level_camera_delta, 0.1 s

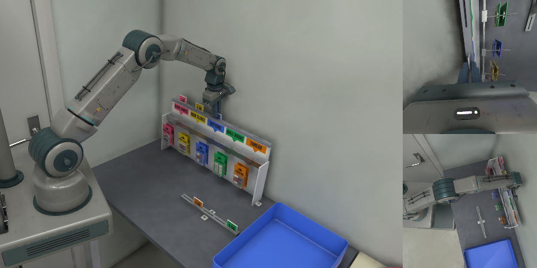R 114 611 1254, 14 98 15, -66 20 -72, 7. Base. Camera 906, 4 50 87, 100 -8 0

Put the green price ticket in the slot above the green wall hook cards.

R502495502502500497501 B500500500
